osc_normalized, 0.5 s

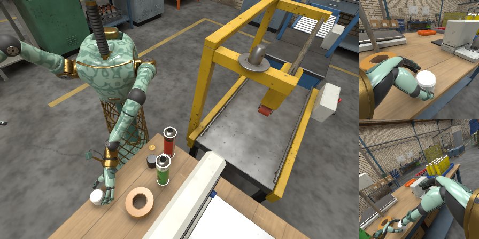R 458 -298 307, 35 88 -33, 93 -36 4, 81, tips 13 -10 103, 18 89 104, 3 90 105. L 586 -36 43, 39 -59 -71, -84 -55 0, 65, tips 13 -1 105, 18 -78 106, 4 -79 105. Camera 826 193 793, -61 15 -78, 14 99 7

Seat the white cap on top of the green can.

[-0.001, 0.002, 0.001, 0.000, 0.000, 0.000, -1.00, 0.000, 0.000, 0.000, 0.000, 0.000, 0.000, 0.000, 0.000, 0.000, 0.024, -0.037, -0.042, 0.000, 0.000, 0.000, -0.63, -0.003, 0.025, -0.001, 0.000, -0.018, 0.000, 0.000, -0.011, 0.000]
